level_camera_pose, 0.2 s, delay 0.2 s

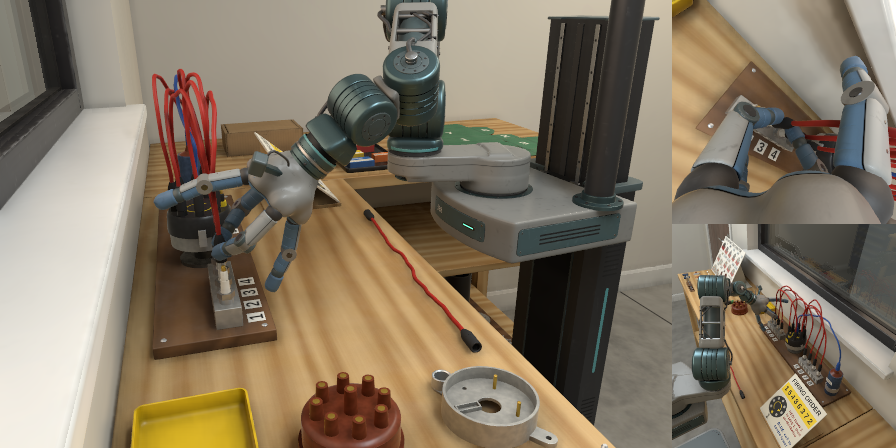R -161 305 724, -73 68 -5, -18 -12 98, 9, tips 0 -13 157, 99 0 155, 0 15 157, -97 0 156. Base. Camera 1283, -1 36 93, 100 2 0
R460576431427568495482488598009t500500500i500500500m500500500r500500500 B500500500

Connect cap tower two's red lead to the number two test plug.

R460578431427568495482488598000t500517490m500475484r499500499
